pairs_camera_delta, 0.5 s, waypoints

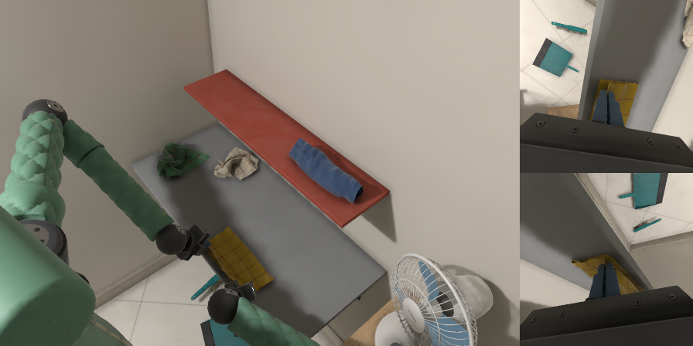R -46 362 1227, 21 10 97, -89 43 15, 2. L -181 240 1343, 36 23 91, 64 -76 -6, 2. Base. Camera 1164, 0 -69 -72

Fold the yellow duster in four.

R: position x=+4 y=-1 z=+2 rotation rx=+0.0 ry=+0.0 rz=+0.0 grip=+12 | L: position x=+5 y=-2 z=+3 rotation rx=-0.1 ry=+0.0 rz=+0.0 grip=+12 | base forward=+0 left=+0 turn_left=+0.0
